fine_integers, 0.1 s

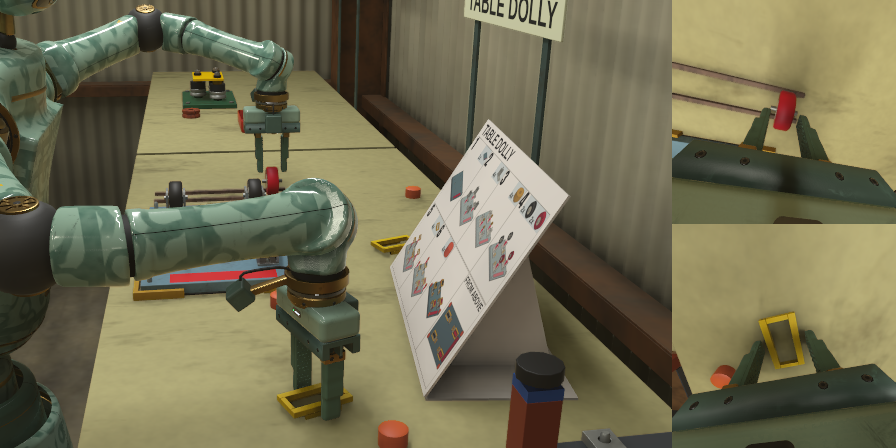R 528 -504 15, 0 0 -100, -32 95 0, 58. L 569 311 63, 0 0 -100, 100 0 0, 38. Base. Camera 394 -1287 495, 18 93 -33, 98 -19 2
52813,-50439,1519,-5129,30945,-18,5755,56937,31085,6271,22182,22197,-47,3778,0,0,0

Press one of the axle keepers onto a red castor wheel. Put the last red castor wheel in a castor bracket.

52740,-50491,1385,-5134,30945,-22,5755,56904,31132,5657,22182,22198,-51,3778,-8,2,4
